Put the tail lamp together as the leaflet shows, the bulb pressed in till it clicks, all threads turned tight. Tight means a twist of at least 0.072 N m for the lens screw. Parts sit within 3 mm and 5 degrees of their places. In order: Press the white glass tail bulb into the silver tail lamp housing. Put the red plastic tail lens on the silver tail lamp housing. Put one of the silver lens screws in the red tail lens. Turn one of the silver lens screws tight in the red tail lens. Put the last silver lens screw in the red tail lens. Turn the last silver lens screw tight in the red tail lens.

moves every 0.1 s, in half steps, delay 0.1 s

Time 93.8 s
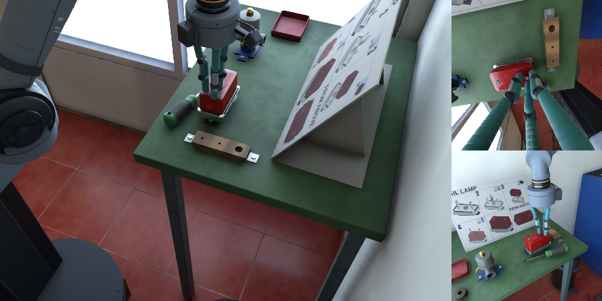C551 R495655421500600500520500402018e458553386

R500500500500514500500
R500500500500554500500
R500500500500596500500
R500500500498616499500
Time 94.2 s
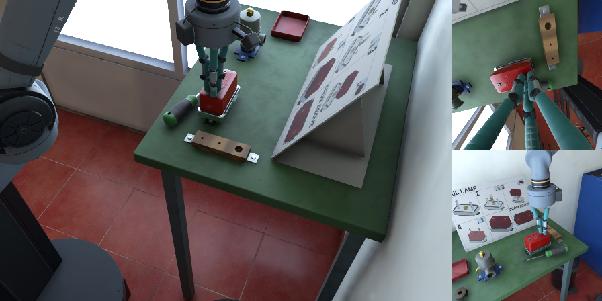C551 R495655421500600500503500400008e458553386

R500500500498618499500
R500500500500620500500
R500500500500620500500
R500500500500618500500
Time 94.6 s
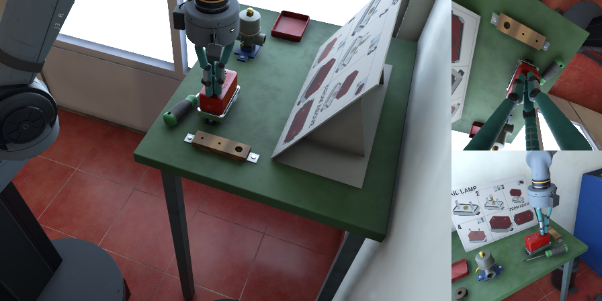C551 R495655421500600500425500434008e457552387

R500500500500620500500
R500500500498618501500
R500500500498618501500
R500498500500620500500
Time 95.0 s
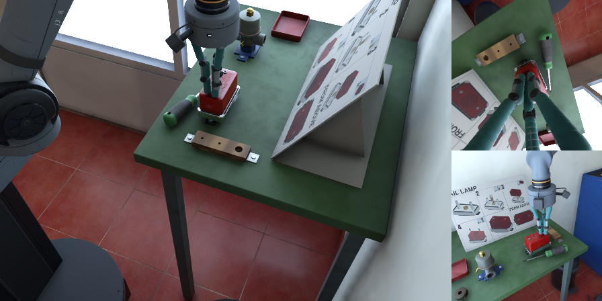C551 R495655421500600500401500517008e457551388

R500498500500620500500
R500498500500618500500
R500498500499620498500
R500498500498618499500
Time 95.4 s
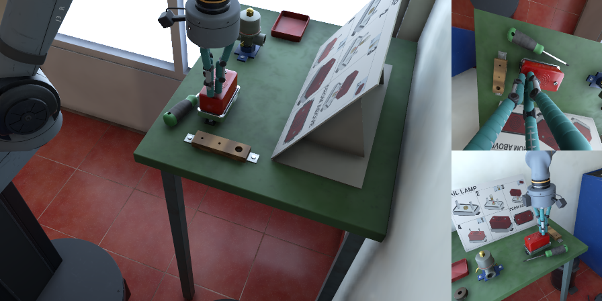C551 R495655421500600500452500587008e457551389

R500498500498618501500
R500498500500618500500
R500498500499618498500
R500498500498620499500
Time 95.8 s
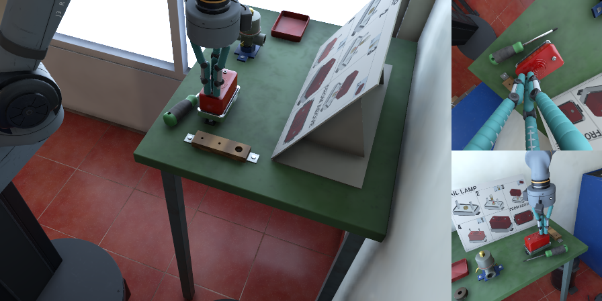C551 R495655421499600500537500593008e457550391

R500498500498618499500
R500498500498618499500
R500498500500618500500
R500498500500620500500
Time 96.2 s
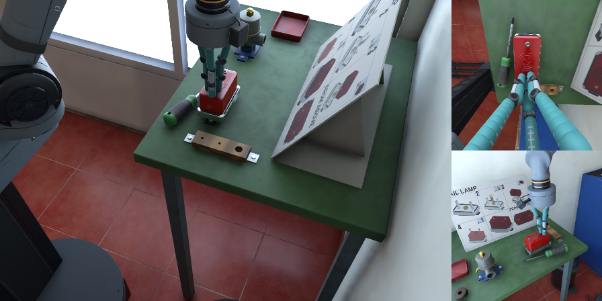C551 R495655421500600500595500530008e456549393

R500498500498618499500
R500498500498620499500
R500498500498612501500
R500498500500570500500
